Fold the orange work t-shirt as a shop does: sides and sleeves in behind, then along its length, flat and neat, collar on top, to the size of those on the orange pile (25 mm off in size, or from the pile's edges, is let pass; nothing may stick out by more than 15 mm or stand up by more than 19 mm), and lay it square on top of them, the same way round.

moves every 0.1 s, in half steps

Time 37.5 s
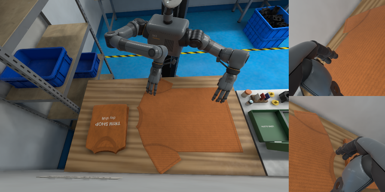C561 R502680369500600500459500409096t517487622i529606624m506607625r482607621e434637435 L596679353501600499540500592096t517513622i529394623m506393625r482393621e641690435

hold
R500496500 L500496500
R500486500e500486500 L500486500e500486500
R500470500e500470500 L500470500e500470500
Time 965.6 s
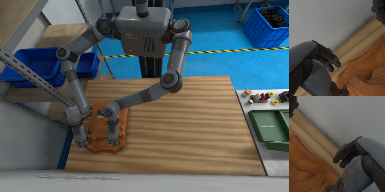C561 R390708291500600499510499401050t517514624i527580625m506580624r484581621e369633400 L435707292500600500506500600049t517486624i527420625m506420625r484419621e520633343

hold
hold
R503504500503500500500t500503500i500497500m500497500r500497500 L496504501503500500500t500497500i500503500m500503500r500503500
R504506502506502500500t500507499i500496500m500498500r501494500 L493506504504500499500t500493500i500504500m500502500r501506500
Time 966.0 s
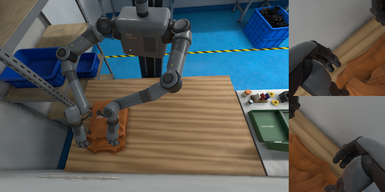C561 R391708291499600501510501401047t517515624i526579625m506579624r485579621e369633399 L434708292500600501507499600047t517485624i526421625m506421625r485421621e520633343

R506510500507502499500t500502500i500498500r500498500 L493510504507500499500t500498500i500502500m500502500r500502500
R507514502507500499500t500504500i500495500m500495500r500495500 L493512501507500499500t500496500i500505500m500505500r500505500
R507518502506500500500t500503500i500495500r500496500 L494516503506500500500t500497500i500505500
R504520502504502502500m500495500 L494518503503500500500t500499500i500502500m500502500
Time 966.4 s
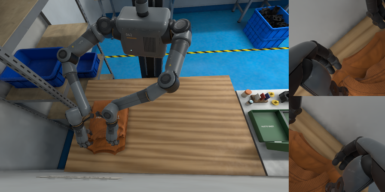C561 R392711291500600505509505401037t517520624i526573625m506574624r485574621e371634397 L433711293500600506506494600037t517480624i526427625m506426625r485426621e517634344

R503520500t500510498i500495499 L497520503t501489498i500506499m500503499r500502500
R501520501t500501500i500499500 L499520501t500499500i500501500m500502500
R499520501t500505499i500496499m500498499 L501520499t500494499i500504500m500502500
R500518500t500498501i500499500m500497500r500497500 L500516500t499501501i500500501r500502500
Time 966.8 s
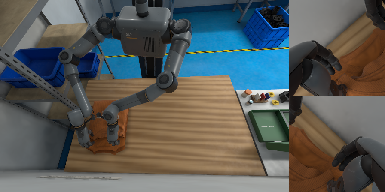C561 R392716292500600506509506401029t517525623i526569624m506571624r485573621e372636396 L433715293501600506506494600029t517475623i526430625m506428624r485428621e515637345

R501510501t500501500m500499500 L500508503503500500500t500497500i500502500r500502500
R501502504501500499500t501509499i500496500m500498500r500495500 L500502506t501489498i500506499m500504500r501506500
R500498506503500500500t500502500i500498500m500497500 L500500506t500499500i500503500r500504500
R500498506t501509498i500496499m500497499r500495500 L501500507t500498500i500502500m500501500r500505500
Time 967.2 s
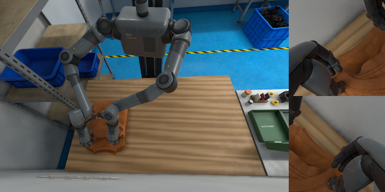C561 R392716292500600507509507401022t517529623i525567624m506568624r486568621e373637396 L432716294501600508506492600021t517470623i525434624m506432624r486433621e515638346

R500500506t499497501i500500501m500499500r500498500 L503500506503500500500t501488497i499508498m500503499r500504500
R500500506503500500500t499500501i500498501m500496501r500496500 L501500504t500499501i500504500m500504500r500504500
R500498506t499499502i500498501r500497500 L500500506503500500500t499501501
R500498506503500500500t500503501i499495500m500496501r500495500 L500500506504500499500t499502502i500501501m500504501r500504500
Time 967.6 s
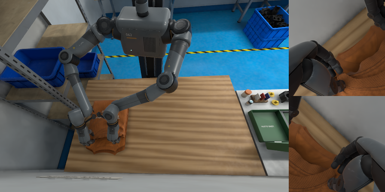C561 R392716294499600509509509401019t517529624i525564625m506564625r486563621e372636396 L432716295501600510507490599015t517468623i525438624m506435624r486437621e516638346

R500500506503500500500t500505500i500495500m500495500 L501500504504500499500i500503500m500504500
R500500506503500500500t501510497i499494498m500496498r501494500 L500498506504500499500t500496500i500505500m500505500r500505500
R500500506504500502500t502522492i499487496m500492497r501494500 L501500504506500500500m500505500
R500500503506500500500t500502500i500497500m500496500r500498500e502490493 L501500504506500500500i500501500m500502500
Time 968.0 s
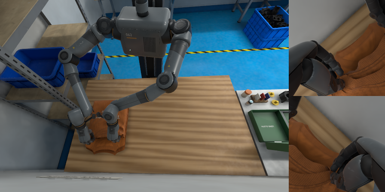C561 R392717295499599511509511401001t518541621i524556623m506559623r487557621e372636396 L432716296501599513507487599007t517465624i524442625m506440625r486442621e515637346

Rt501506498i500496499m500498500r500498500 Lt502484495i499508497m500504498r500504500
Rt503517492i499488495m500495498r500498500 Lt503472488i499515494m500507497
Rt504526487i499484493m500492496r500496500 Lt503476489r500503500
Rt504526485i499483492m500491496 Lt505474485i499517492m500508497r500502500
